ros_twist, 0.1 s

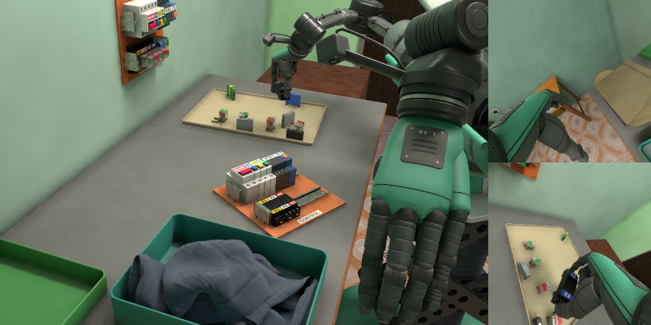R 412 -351 139, 0 0 -100, 27 -96 1, 46, tips 15 4 124, 14 86 125, 7 44 63, -10 42 57, -22 41 51. L 471 576 328, 0 1 -100, -42 -91 -1, 96, tips 15 12 123, 21 -106 124, 4 -106 125, -13 -107 122, -28 -104 102. Base. Camera 641 903 628, -9 -86 -50, -100 8 4

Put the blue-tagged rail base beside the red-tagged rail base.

right_twist: {linear: {x: 0.012, y: 0.277, z: 0.002}, angular: {x: 0.01, y: 0.00, z: 0.23}}
right_gripper: {position: 0.031}
right_thumb: {thumb_x: 0.000, thumb_y: 0.000, thumb_z: 0.000}
right_index: {index_x: 0.000, index_y: 0.000, index_z: 0.000}
right_middle: {middle_x: 0.000, middle_y: 0.000, middle_z: 0.000}
right_ring: {ring_x: 0.000, ring_y: 0.000, ring_z: 0.000}
right_little: {little_x: 0.000, little_y: 0.000, little_z: 0.000}
left_twist: {linear: {x: 0.000, y: 0.000, z: 0.000}, angular: {x: 0.00, y: 0.00, z: 0.00}}
left_gripper: {position: 0.096}
left_thumb: {thumb_x: 0.000, thumb_y: 0.000, thumb_z: 0.000}
left_index: {index_x: 0.000, index_y: 0.000, index_z: 0.000}
left_middle: {middle_x: 0.000, middle_y: 0.000, middle_z: 0.000}
left_ring: {ring_x: 0.000, ring_y: 0.000, ring_z: 0.000}
left_little: {little_x: 0.000, little_y: 0.000, little_z: 0.000}
cmd_vel: {linear: {x: 0.000, y: 0.000}, angular: {z: 0.00}}
